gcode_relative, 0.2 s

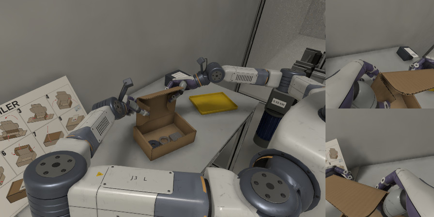R 596 -71 162, -9 81 -59, 100 6 -8, 5, tips 15 34 124, 24 54 125, 7 54 124, -10 43 55, -22 42 51. L 602 59 160, -19 -80 -57, -98 19 7, 43, tips 13 -13 124, 23 -71 125, 6 -71 125, -10 -40 66, -21 -39 59. Base. Camera 32 507 675, 59 -57 -57, -66 -75 7

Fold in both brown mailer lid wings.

T1 G91 G1 X0.0 Y0.0 Z0.0 A0.0 B0.0 C0.0 S0.0
T2 G91 G1 X0.4 Y-4.6 Z1.1 A0.0 B0.0 C0.0 S38.6
T2 M100 (index) 0.0 2.9 0.0
T2 M100 (middle) 0.0 3.0 0.0
